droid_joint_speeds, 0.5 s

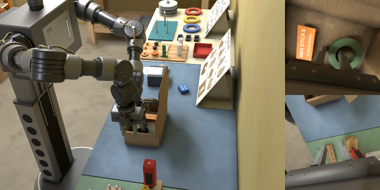R joints 112 31 -127 95 -63 17 -125, 559 -290 240, 0 1 -100, 99 12 0, 36. L joints 79 -9 -119 71 -60 -12 -1, 517 -18 20, 17 2 -98, 12 -99 0, 36. Torso joints 817. Base. Camera 939 -1105 1103, -29 74 -61, 95 32 -6

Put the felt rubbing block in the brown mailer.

[0.00, 0.00, 0.00, 0.01, 0.00, 0.00, 0.00, 0.68, 0.29, 0.13, 0.21, 0.42, -0.25, 0.07, 0.20, 0.67, 0.000, 0.000, 0.000, 0.000]
